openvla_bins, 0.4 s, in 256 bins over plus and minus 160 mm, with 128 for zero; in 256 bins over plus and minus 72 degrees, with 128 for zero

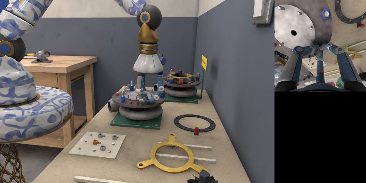R 33 25 687, -1 96 29, 40 27 -88, 10, tips 0 -13 146, 11 6 146, -12 7 146. Base. Camera 317, 1 -96 -28

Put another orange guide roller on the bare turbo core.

128 128 128 128 128 128 26 128 123 129 133 131 130 123 130 130 128 128 128
